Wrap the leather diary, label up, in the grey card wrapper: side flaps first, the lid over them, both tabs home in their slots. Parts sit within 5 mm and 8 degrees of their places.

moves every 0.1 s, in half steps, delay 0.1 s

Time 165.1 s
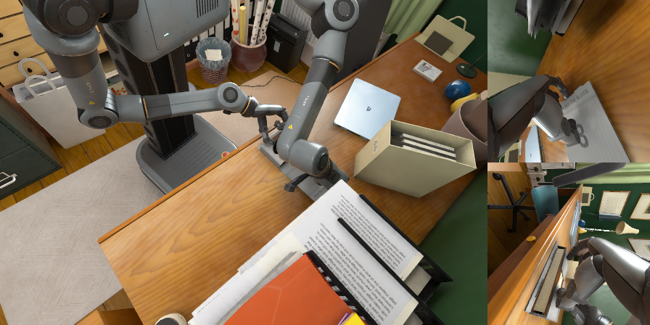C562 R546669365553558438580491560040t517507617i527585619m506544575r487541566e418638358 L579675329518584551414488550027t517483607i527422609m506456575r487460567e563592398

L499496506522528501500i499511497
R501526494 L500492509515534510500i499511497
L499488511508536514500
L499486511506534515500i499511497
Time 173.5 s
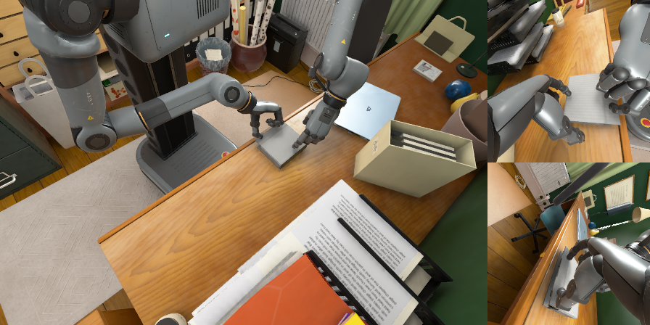C562 R537669369535585460582493557041t517507617i527586618m506544575r487541566e420637340 L562663363482596521522484596053t517501623i528407625m506456575r487460567e579569453

L502506476505450516500
L501512478506452515500
L502518480509458512500
L498528487513468509500
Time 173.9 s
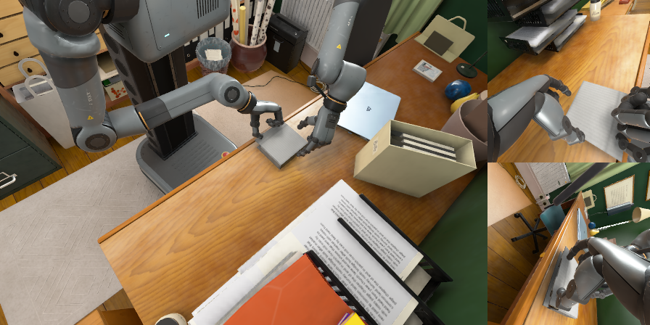C562 R537669369535585460582493557041t517507617i527586618m506544575r487541566e420637340 L561664358466593516493480598053t517501623i528407625m506456575r487460567e579572453

L495536493515478506500
L498532499506490501500
L498524504498496499500
L498516504495498497500
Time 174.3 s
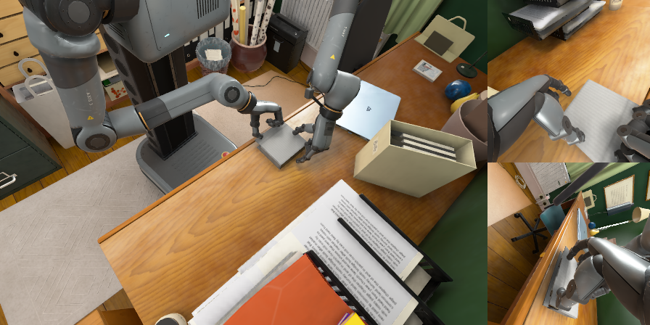C562 R537669369535585460582493557041t517507617i527586618m506544575r487541566e420637340 L561671357461590517480473594053t517501623i528407625m506456575r487460567e579577450

L498510504494500499500
L499508502
hold
L498510504t499498500
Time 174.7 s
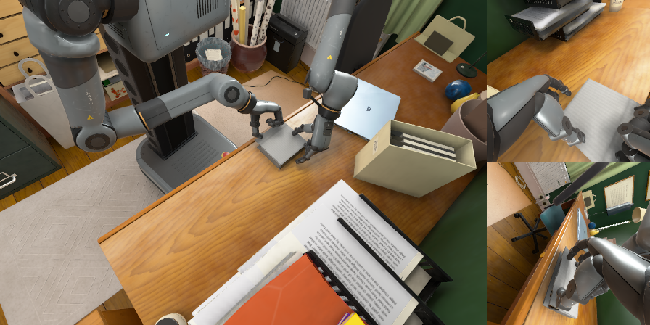C562 R537669369535585460582493557040t517508617i527586618m506544575r487541566e420637340 L560671357461591515480475595054t517502623i528407625m506456575r487460567e578577451

Lt499497501
hold
Lt499496501
Rt502499500 L498508504
R501508507507498504500 L498504504498500499500
R500510512513498509500 L497500505496500498500
R499512511516500513500 L494500506t499497500
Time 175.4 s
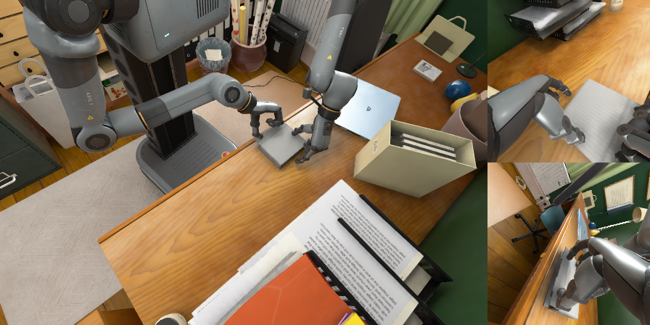C562 R537669370534587463581493558041t516507617i527586618m506544575r487541566e421637339 L560671357461591515480475595053t516501624i528407625m506456575r487460567e578577451

R498512508516500513500t503500500 L493500508496500500500
R497514505514500512500 L493502508494500499500t500499500
R496516503514500512500 L493504508494500499500t501500500
R495520504511500508500 L493506508494500499500
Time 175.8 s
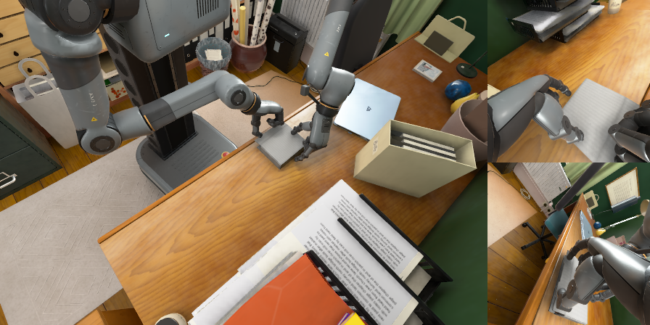C562 R537671371525593472582495557041t515507617i527586618m506544575r487541566e424637338 L559670358462592512480479596051t516499624i528407625m506456575r487460567e578577454

R494522506509500505500t506500501 L496508507494500499500
R494524506505500503500t507500501 L497508505496500500500t501500500
R497524501t507499501 Lt501501500
R501520498499500497500 L498508504
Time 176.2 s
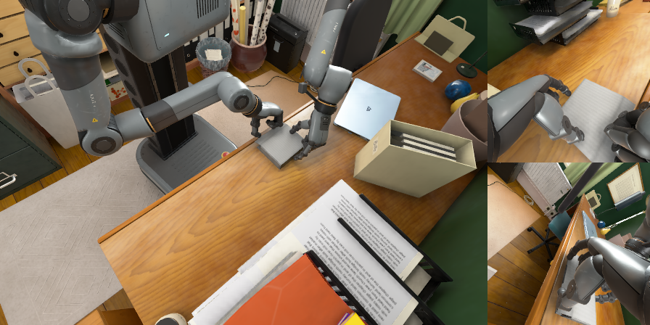C562 R536673372522595476582496557040t517508617i527586618m506544575r487541566e425637338 L559670359463592510480482596051t517499624i528407625m506456575r487460567e577577456

R503516495496500495500t503499501 L498508504502500501500
R505514491492502493500t497500500i500500501 L499506502504500502500t500501500
R507510488490502492500t496500500 L500504500504500502500
R509508487490500492500i500500502 L500502500504500500500e504486493
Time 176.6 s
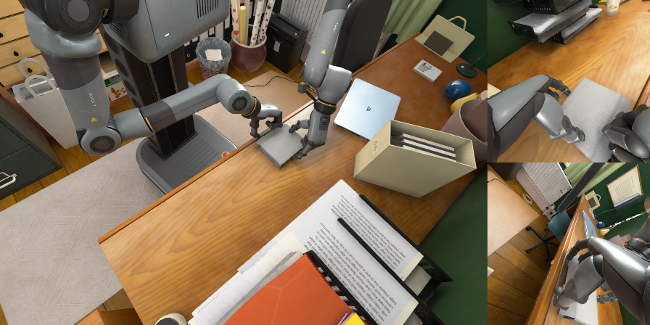C562 R536674372525593474582494557041t521507618i527585618m506544575r487541566e423637338 L558670359462592512480480596052t517500624i528406625m506456575r487460567e577577455

R507508488493500496500 L498502499506500501500i500503501
R507504488493502496500t497501499 L497504501
R507504488t496501499 Li499506501
R505504491493500496500i500501500 L495508504498500499500i499509502
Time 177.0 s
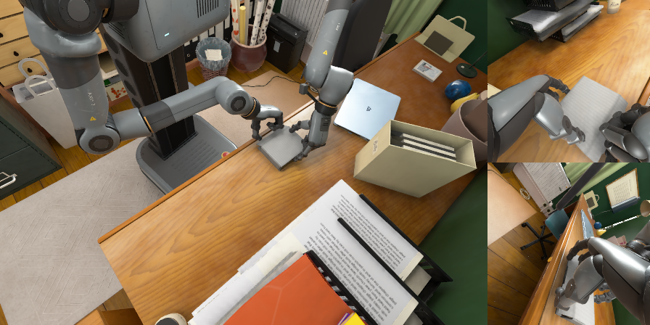C562 R538674370529591470582493557041t520507617i527585619m506544575r487541566e423637339 L558670359462591514480477595056t517501624i528401624m506456575r487460567e578576453

R504504493491500495500 L494510506496502500500i499510502
R503502495491500495500t495501500 L494512506494502499500i499511502
R503502495491500495500t494501500 L494514506492502498500i499513502
R505502491493500496500 L493514508t499498500i499508501
